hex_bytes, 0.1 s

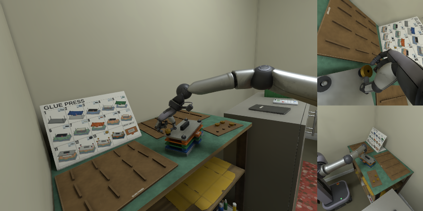R 8 274 600, 1 100 0, -100 1 -7, 19, tips 10 16 91, 14 61 91, 5 36 62, -8 34 55. Base. Camera 366, -2 24 97, 100 10 0

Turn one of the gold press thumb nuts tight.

7E679D802800800800C6E8008008008008008008008008008008008007FF7FF802
